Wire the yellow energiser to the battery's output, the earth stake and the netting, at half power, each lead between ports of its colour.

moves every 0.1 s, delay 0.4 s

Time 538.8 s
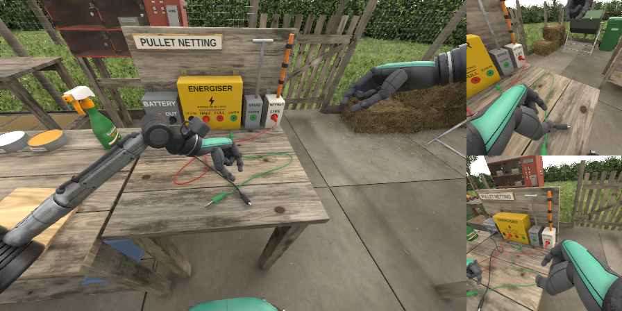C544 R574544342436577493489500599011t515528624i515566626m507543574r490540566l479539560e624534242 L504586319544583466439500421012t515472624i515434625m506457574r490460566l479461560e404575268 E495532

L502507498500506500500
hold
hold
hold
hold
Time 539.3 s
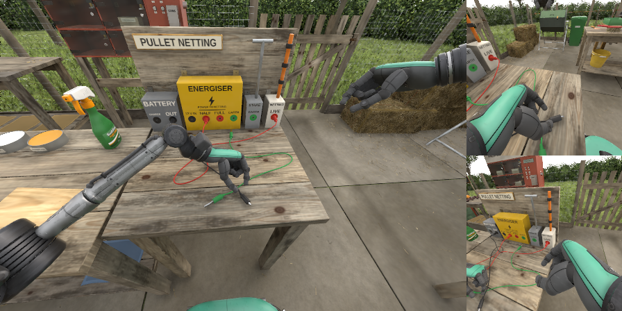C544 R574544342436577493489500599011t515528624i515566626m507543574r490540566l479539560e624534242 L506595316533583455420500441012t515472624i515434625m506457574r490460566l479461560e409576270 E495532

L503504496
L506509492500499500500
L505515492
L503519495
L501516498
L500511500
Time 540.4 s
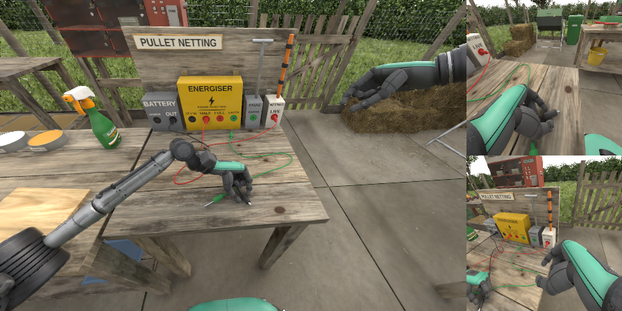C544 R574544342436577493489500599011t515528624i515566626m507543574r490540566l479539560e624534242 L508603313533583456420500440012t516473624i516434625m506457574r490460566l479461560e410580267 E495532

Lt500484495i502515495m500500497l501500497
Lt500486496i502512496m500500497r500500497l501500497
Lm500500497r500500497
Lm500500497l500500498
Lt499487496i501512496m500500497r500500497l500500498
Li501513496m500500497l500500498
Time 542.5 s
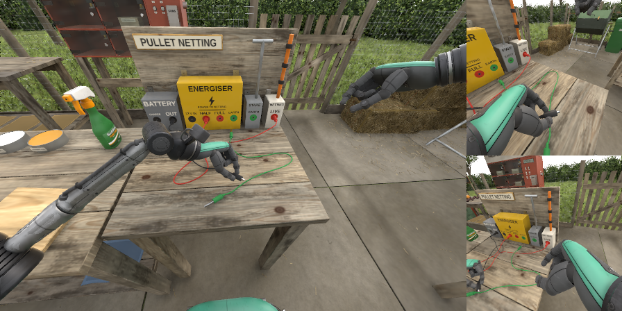C544 R574544342436577493489500599011t515528624i515566626m507543574r490540566l479539560e624534242 L500587324550583475456500410003t516466624i516441625m506455563r490457556l478458551e401576264 E495532

L484496516500481500500
L484497516500482500500
L484497516500481500500
L483498516500481500500
L484499516500481500500t501492498i501508498
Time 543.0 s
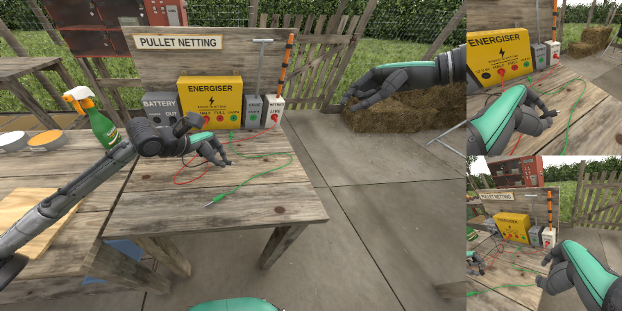C544 R574544342436577493489500599011t515528624i515566626m507543574r490540566l479539560e624534242 L491584334557582494490500401003t516466624i516441625m506455563r490457556l478458551e398574262 E495532

L484500516500481500500t501493498i501507498
L484500516501481500500t501492498
L484500516501481500500t501493498
L485500516500481500500
L485500516500481500500
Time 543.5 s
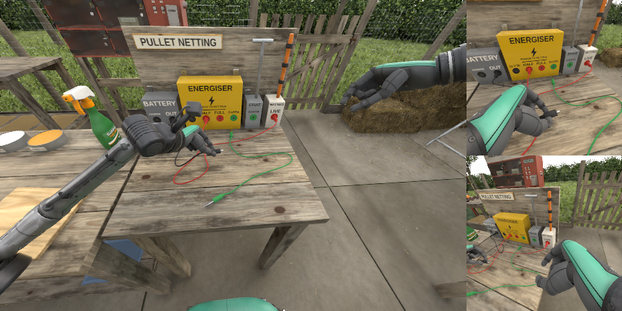C544 R574544342436577493489500599011t515528624i515566626m507543574r490540566l479539560e624534242 L483584343556582514524499403003t516466624i516441625m506455563r490457556l478458551e400576263 E495532

L485501516500481500500t500492497i501508497r499500500
L485501516500481500500t500493498i501507498
L486502517500481500500
L486502518501481500500e513498512
L486502518501481500500i501508498
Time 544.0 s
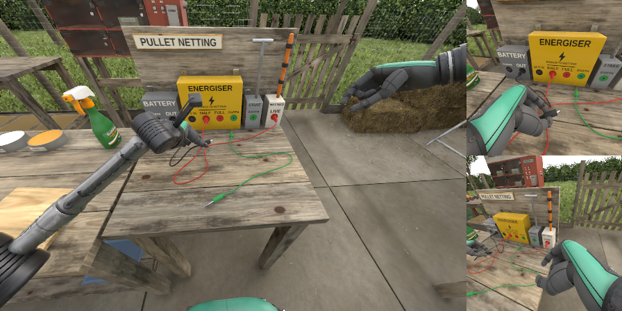C544 R574544342436577493489500599011t515528624i515566626m507543574r490540566l479539560e624534242 L474584353548582532556500417002t517466624i516441625m506455563r490457556l478458551e405578265 E495532

L487503518500481500500i501507498
L488504518500481500500t501492498i501508498
L488504518500481500500t501493498i501507498
L489504519500481500500
L491505520500480500500
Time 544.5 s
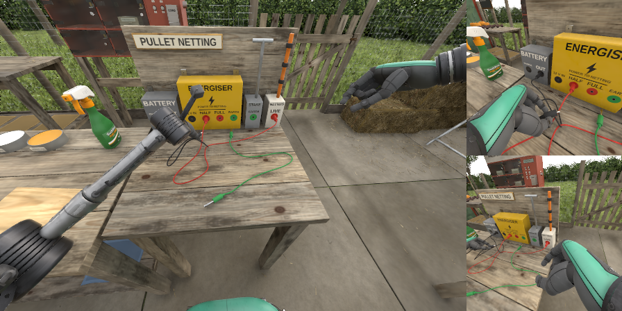C544 R574544341436577493489500599011t515528624i515566626m507543574r490540566l479539560e624534242 L466585363534582547581500442003t516466624i516441625m506455563r490457556l478458551e413577271 E495532

L493506521501480500500
L494506522501481500500t500492497i501509497
L495505523500481500500t500493498i501508497e530482518
L497504522500482500500t501491497i502509497m500500499
L499502517501485500500t501489496i502511496
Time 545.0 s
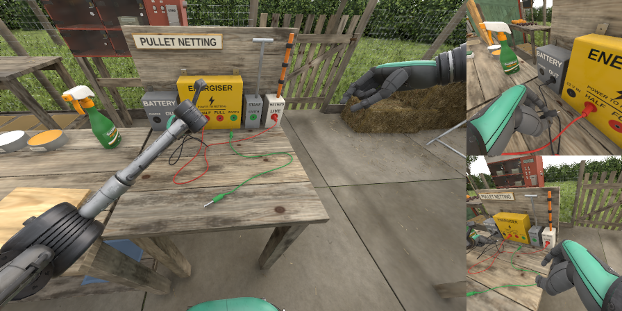C544 R574544342436577493489500599011t515528624i515566626m507543574r490540566l479539560e624534242 L460589374515581556597500475003t517466624i516441625m506455563r490457556l478458551e426575279 E495532

L500501512501489500500t501487496i502512496
L500500507500494500500t501489497i501511497r500499499l500500499
Lt501494498i501506498
hold
Lt500494498m500500501l501500501
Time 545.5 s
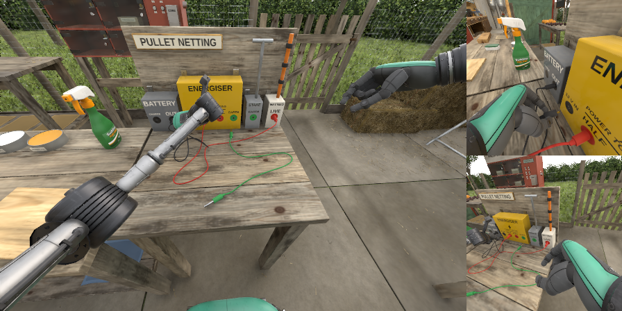C544 R574544342436577493489500599011t515528624i515566626m507543574r490540566l479539560e624534242 L458591385498581558600500504002t517466624i516441625m506455563r490457556l478458551e441566286 E495532

Lr500500501
L500498501501500500500
L501496503
L501496506501501500500
L500498508
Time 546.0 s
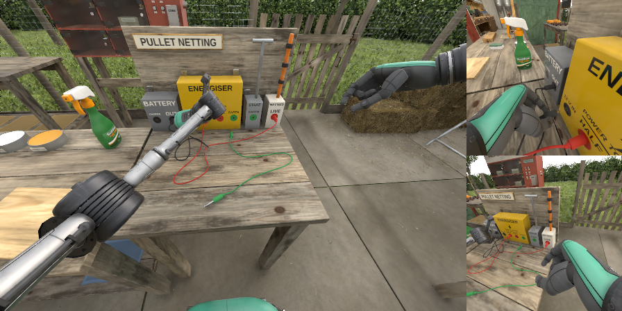C544 R574544342436577493489500599011t515528624i515566626m507543574r490540566l479539560e624534242 L459591385497581558600500505003t517466624i516441625m507455563r490457556l478458551e443565287 E495532

L499500508
L499499507
L499499506
L500499504e502492503
Le500494502
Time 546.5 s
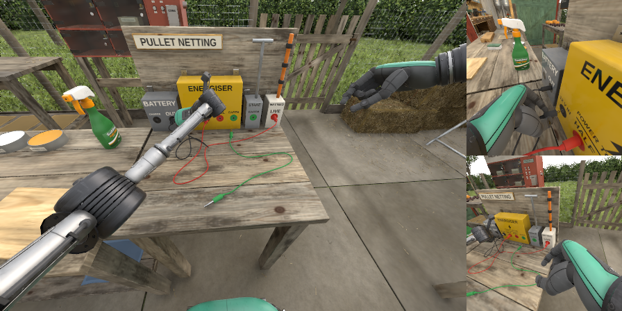C544 R574544342436577493489500599011t515528624i515566626m507543574r490540566l479539560e624534242 L459590389497581559600500504003t517466624i516441625m507455563r490457557l478458552e445562288 E495532

L500499501t502493498i501508497
Li501507498
hold
Lt501490497i501509497
L500500502t502484495i503516494r500501500
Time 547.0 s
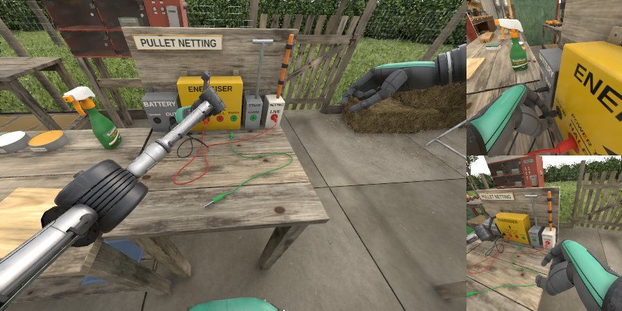C544 R574544342436577493489500599011t515528624i515566626m507543574r490540566l479539560e624534242 L459590391497581559600500504002t516466624i516441625m507455563r490457557l478458552e446560289 E495532

L500500503t503476490i504524489
L501500504t504472488i505528486r500500499e502493504
L501500506t504471486i505531484e502490504
Lm500500499l500500499e503493503
hold
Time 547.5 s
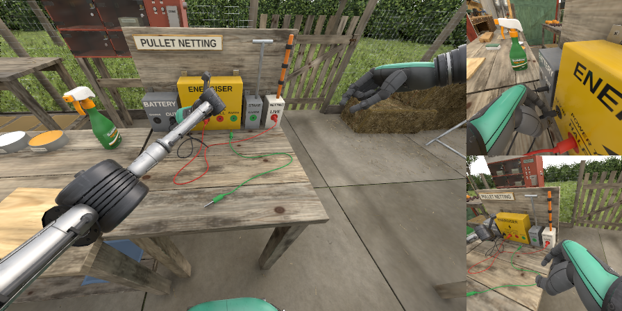C544 R574544342436577493489500599011t515528624i515566626m507543574r490540566l479539560e624534242 L459590391497581559600500504001t516464623i517441625m507455563r490457557l478458552e446559289 E495532

L500501501500500500500t506472487
L499502499
hold
L499502500
hold
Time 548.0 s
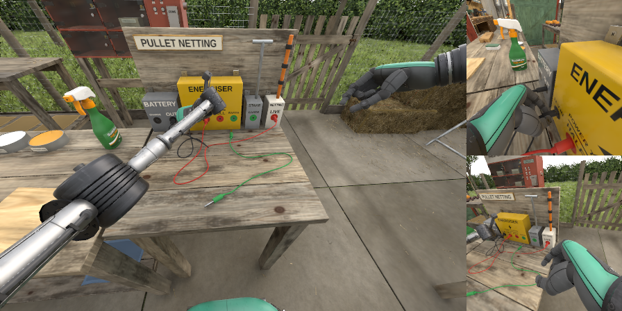C544 R574544342436577494489500599011t515528624i515566626m507543574r490540566l479539560e624534243 L459590392497581559600500505000t516463623i516442625m507455563r490457556l478458551e446557290 E495532

hold
Lt503475489i505526487
Lt501489496i502511496
Lt500501500i500499500
Lt500501500
Lt501501500i500499500
Lt501501500i500499500
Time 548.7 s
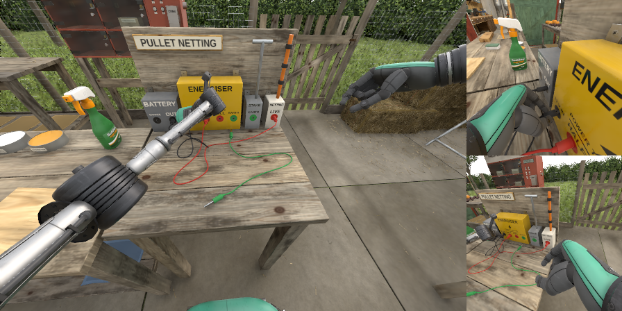C544 R574544342436577493489500599011t515528624i515566626m507543574r490540566l479539560e624534242 L459591391497581559600500505000t517464623i516442625m507455562r490457556l478458551e446558290 E495532

Lt500502500i499497500
Lt500502500
hold
L500500496499500500500t500502500i500500499m500500502r500501502l500501501
L500502492498499500500t499502500i500499500m500501505r500503503l500501504
L500503491498498500500m500501504r500502506l501502506
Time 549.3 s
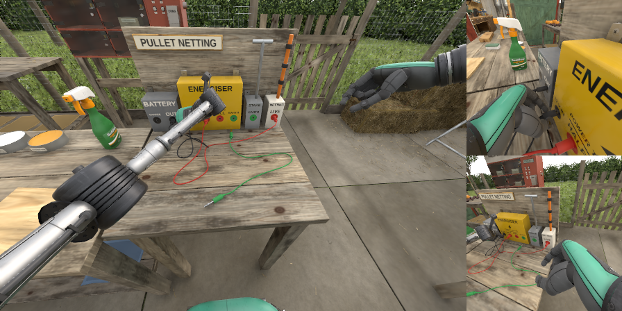C544 R574544342436577493489500599011t515528624i515566626m507543574r490540566l479539560e624534242 L459591391497581559600500505006t517468624i515437625m507455562r490457556l478458551e446558289 E495532

L500503491498499500500m500501507r500501504
L500502494498499500500m500500505r500500503l500500502
L500501497t499501501r500500502l500500502
Lm500500502r500500502
Lm500500502r500500502
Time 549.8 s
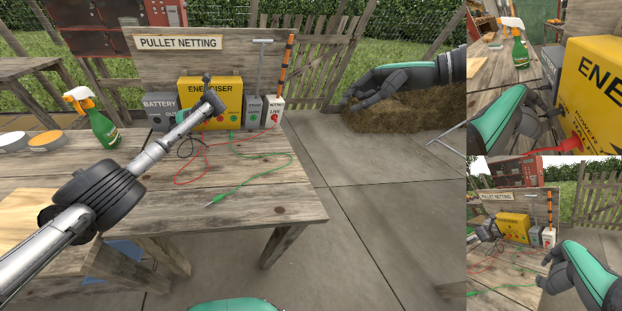C544 R574544342436577493489500599011t515528624i515566626m507543574r490540566l479539560e624534242 L459592388496582557600500506008t516470624i515436625m507457568r490460561l478461556e444560289 E495532

Lt500498500i500501500m499500503r500500503l501500502
Lt500494500i500504500
hold
Lt500495500i501505500
Lt500495500i501505500
Lt500495500
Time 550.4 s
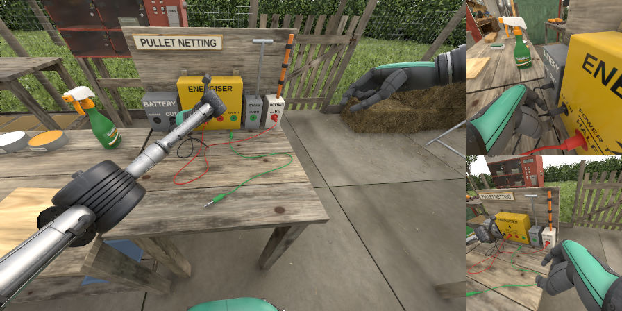C544 R574544342436577493489500599011t515528624i515566626m507543574r490540566l479539560e624534242 L459592387496583556600500507007t515469625i515437625m506457574r490460566l479461559e444560289 E495532

Lt500495500i500505500
Lt500499499i500505500
Lt500496499i500503499
Lt500490497i501508497m500500498r500500498l500500499
Lt501485496i502511496m501500497r500500497l500500497
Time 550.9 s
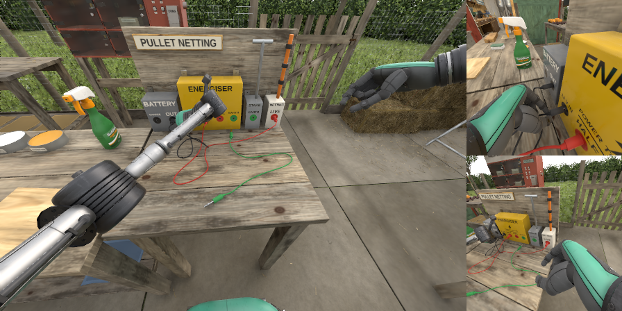C544 R574544342436577493489500599011t515528624i515566626m507543574r490540566l479539560e624534242 L459592387496583556600500507000t515462625i516443626m506457574r490460566l479461560e444560289 E495532

L500498501m501500497l501500497
L500496502m500500497r500500497
L500496504t501487495i502513495m500500497r500500497l501499498
L501498505m500500497l500500498
L502499506m500500497r500500497l500500498
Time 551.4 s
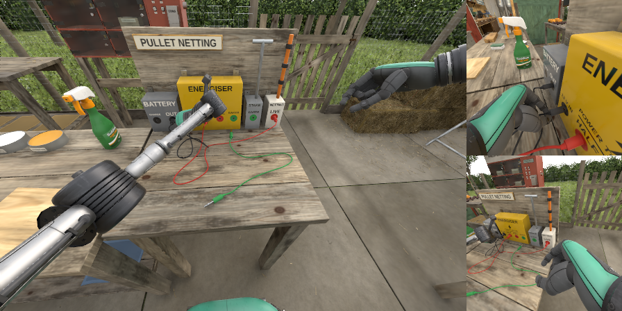C544 R574544342436577493489500599011t515528624i515566626m507543574r490540566l479539560e624534242 L459592387496583556600500507000t515460625i516444626m507457572r490460564l479461557e445560289 E495532

L503499507t503488496m500500497l500500498e503492503
L503499507e502491503
L501500507m500500497r500499497l500499498e503492503
L501499508e504491502
L501500507e504492502
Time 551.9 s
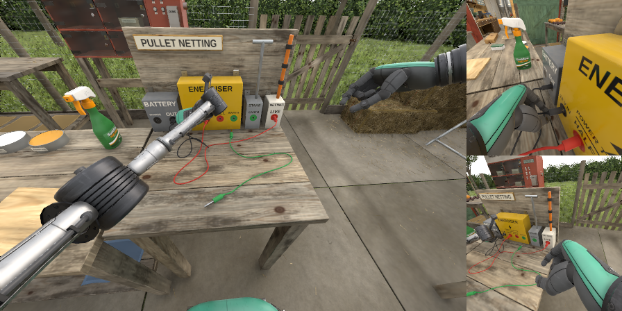C544 R574544342436577494489500599011t515528624i515566626m507543574r490540566l479539560e624534243 L459591389496583555600500507000t512458624i516443626m506456567r490460560l479460554e446557290 E495532

L501498507m500499498r500499499l500499499e503493500
hold
hold
L500499502r499499499
L500500498t504494498i502510497m500500502r499499501l500500501
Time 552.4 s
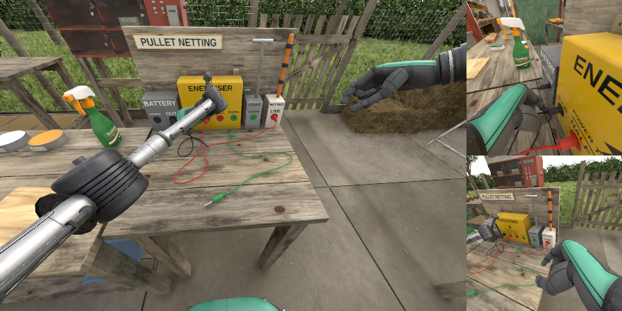C544 R574544342436577494489500599011t515528624i515566626m507543574r490540566l479539560e624534243 L459591390495583555600500508000t512457624i516443626m507456564r490459557l478459552e447554291 E495532

L499500496t502504500i500501499m500500504r500501504l501501504
L500498495t501513501i499492500m500503507r500502508l501502506
L501492490t501514501i499490500m500501505r500501504l500501504
L502485485t500511500i499491500r500500502
L500481482t500504500m500500502r500500502l500500502
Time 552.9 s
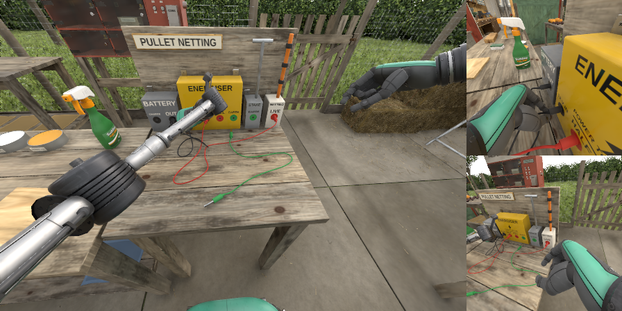C544 R574544342436577493489500599011t515528624i515566626m507543574r490540566l479539560e624534242 L459592389496583556600500507000t515459624i516444626m507455565r490458558l478459553e445556290 E495532

L499479481500501500500i500499500m500500502
L496477479500504500500m500500502r500500502
L493474476500509500500m500500502r500500502
L489472475500514500500m500500502l501501501
L487472475500517500500m499500502
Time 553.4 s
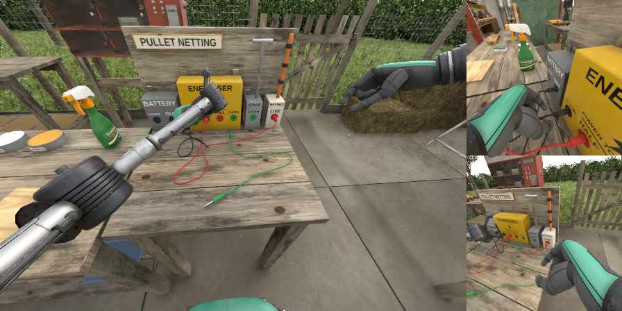C544 R574544342436577493489500599011t515528624i515566626m507543574r490540566l479539560e624534242 L459584381496582556600500506011t515472625i515434625m507457571r490459564l478460558e437559289 E495532

L485472477501519500500e456499484
L484472478501520500500
L483473477501520500500
L482473477501520500500
L481474478501520500500
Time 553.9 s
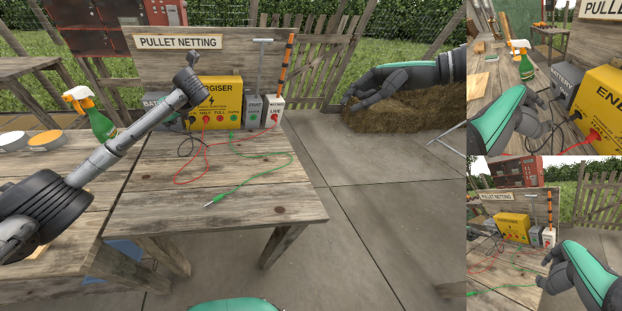C544 R574544342436577493489500599011t515528624i515566626m507543574r490540566l479539560e624534242 L454569369511582557598500481011t515472625i515434625m506457574r490460566l479461560e416561283 E495532

L480475478501520500500
L479477478501520499500
L477478478501520499500e466490466
L475481478500520499500e467488463
L474483477500520499500
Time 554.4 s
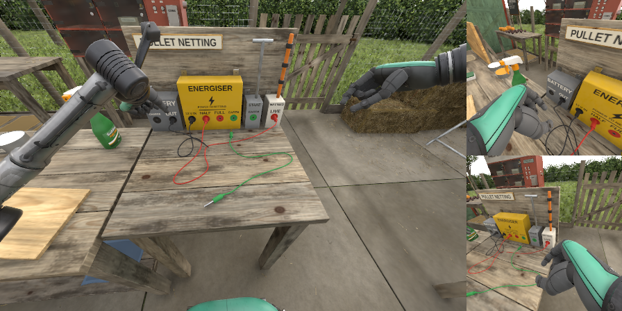C544 R574544342436577493489500599011t515528624i515566626m507543574r490540566l479539560e624534242 L445555357531580551585501447011t515472625i515434625m506457574r490460566l479461560e396559271 E495532

L473485477501520499500
L472487478501519499500
L470491478500519499500
L469494479500520499500
L469497479500520498500
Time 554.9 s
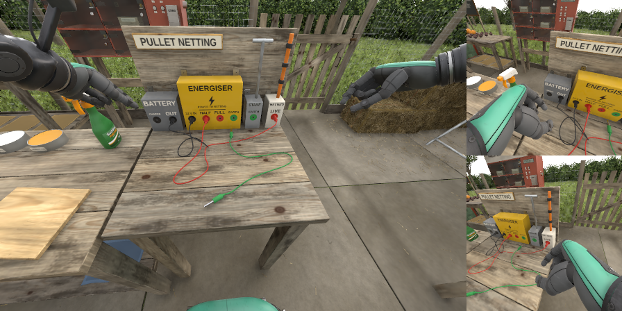C544 R574544342436577493489500599011t515528624i515566626m507543574r490540566l479539560e624534242 L433546346547579538563500422011t515472625i515434625m506457574r490460566l479461560e381555255 E495532

L469500480500520498500
L472502483501520499500
L476503486501520499500
L481504490500516499500
L487504493500512500500
